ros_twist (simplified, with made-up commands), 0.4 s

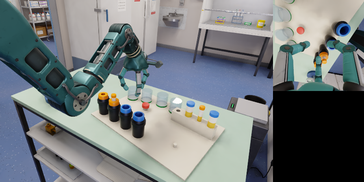R 539 -75 166, 1 0 -100, -94 35 -1, 57, tips 0 -36 152, 32 18 152, -32 18 152. Base. Camera -71 -370 528, 79 37 -48, 44 -90 3

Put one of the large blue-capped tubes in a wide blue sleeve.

twist: {linear: {x: 0.000, y: 0.000, z: 0.000}, angular: {x: 0.00, y: 0.00, z: 0.00}}
gripper: {position: 0.057}
thumb: {thumb_x: 0.000, thumb_y: 0.000, thumb_z: 0.000}
index: {index_x: 0.000, index_y: 0.000, index_z: 0.000}
middle: {middle_x: 0.000, middle_y: 0.000, middle_z: 0.000}
cmd_vel: {linear: {x: 0.149, y: -0.001}, angular: {z: -0.053}}
